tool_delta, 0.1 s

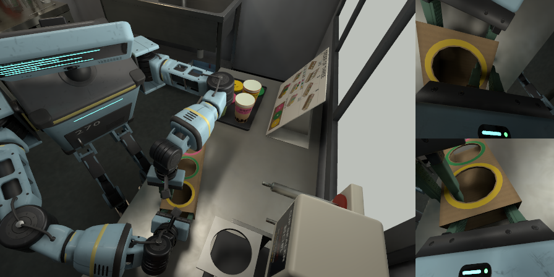R -70 734 296, 20 54 82, 97 0 -24, 74. L -120 706 331, -9 99 -13, -99 -7 12, 17. Base. Camera 751, 3 77 64, 100 -3 0

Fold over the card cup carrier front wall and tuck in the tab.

R482500509499496500501 L500496502506500500491 B500500500
